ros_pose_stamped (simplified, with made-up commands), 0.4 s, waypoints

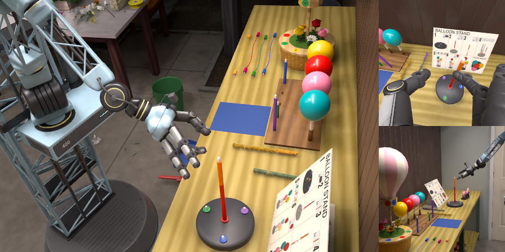R 715 80 1135, 76 35 -55, 41 -91 0, 52, tips 0 -39 175, 30 122 159, 0 36 178, -30 122 159. Base. Camera 1225 -536 1890, -50 56 -66, 81 58 -12
pose: {position: {x: 0.7147, y: 0.0803, z: 1.1347}, orientation: {x: -0.862, y: -0.185, z: -0.461, w: 0.102}}
gripper: {position: 0.0521}
thumb: {thumb_x: 0.0000, thumb_y: -0.0393, thumb_z: 0.1755}
index: {index_x: 0.0303, index_y: 0.1223, index_z: 0.1592}
middle: {middle_x: 0.0000, middle_y: 0.0361, middle_z: 0.1780}
ring: {ring_x: -0.0303, ring_y: 0.1223, ring_z: 0.1592}
base: {forward: 0.0000, left: 0.0000, turn_left: 0.000}

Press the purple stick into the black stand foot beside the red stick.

pose: {position: {x: 0.6865, y: 0.2223, z: 1.1241}, orientation: {x: -0.847, y: -0.164, z: -0.496, w: 0.099}}
thumb: {thumb_x: 0.0000, thumb_y: -0.0386, thumb_z: 0.1755}
index: {index_x: 0.0303, index_y: 0.1246, index_z: 0.1576}
middle: {middle_x: 0.0000, middle_y: 0.0364, middle_z: 0.1780}
ring: {ring_x: -0.0303, ring_y: 0.1246, ring_z: 0.1576}
base: {forward: 0.0001, left: 0.0000, turn_left: 0.000}
